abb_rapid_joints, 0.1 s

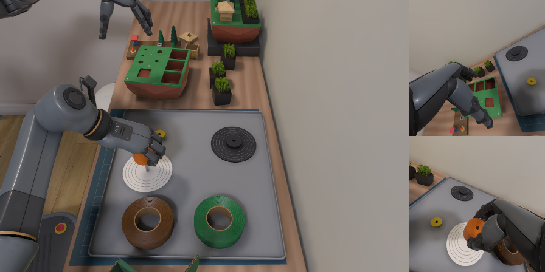R joints 55 56 -59 128 37 -90 107, 553 -79 101, 9 23 -97, 91 -41 -1, 47, tips 17 16 123, 26 79 124, 6 80 124, -15 73 121. L joints 53 64 -27 122 61 -97 55, 571 197 251, 0 0 -100, -100 0 0, 96, tips 17 13 122, 29 -106 123, 6 -107 125, -18 -107 121. Torso joints 552. Camera 565 -545 670, 19 62 -76, 96 -28 2
T_ROB_R: MoveAbsJ [54.7,56.1,-59.3,127.9,36.8,-90.0,106.9], vmax, fine, tool0;
T_ROB_R: g_MoveTo 46.6;
T_ROB_R: Set_thumb [16.9,16.1,123.5];
T_ROB_R: Set_index [26.4,78.6,124.4];
T_ROB_R: Set_middle [5.6,79.8,124.4];
T_ROB_R: Set_ring [-14.9,73.1,121.1];
T_ROB_L: MoveAbsJ [53.5,64.0,-27.1,122.1,61.1,-96.7,55.2], vmax, fine, tool0;
T_ROB_L: g_MoveTo 96.0;
T_ROB_L: Set_thumb [17.0,12.7,122.0];
T_ROB_L: Set_index [29.1,-106.0,123.5];
T_ROB_L: Set_middle [5.6,-106.9,124.6];
T_ROB_L: Set_ring [-18.0,-107.0,121.0];
Set_torso [552.0];

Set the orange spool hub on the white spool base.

T_ROB_R: MoveAbsJ [54.2,56.1,-59.7,127.9,36.0,-89.6,107.1], vmax, fine, tool0;
T_ROB_R: g_MoveTo 31.7;
T_ROB_R: Set_thumb [18.4,34.5,120.1];
T_ROB_R: Set_index [25.5,66.7,122.6];
T_ROB_R: Set_middle [5.6,73.1,123.3];
T_ROB_R: Set_ring [-15.2,73.6,121.2];
